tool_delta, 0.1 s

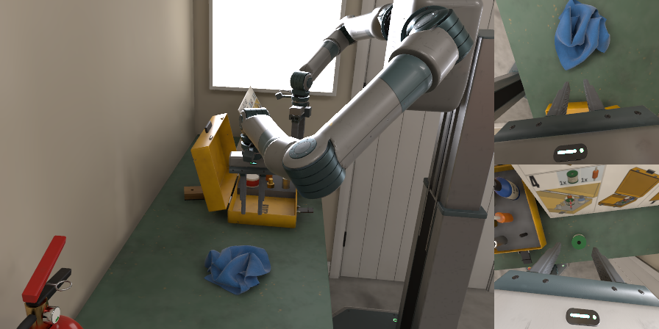R 220 624 1726, 1 100 0, 37 0 93, 79. L 31 611 1140, 0 100 0, -100 0 3, 35. Base. Camera 738, 1 38 92, 100 -3 0

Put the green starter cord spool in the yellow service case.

R497509547500500500500 L502502501500500499500 B500500500
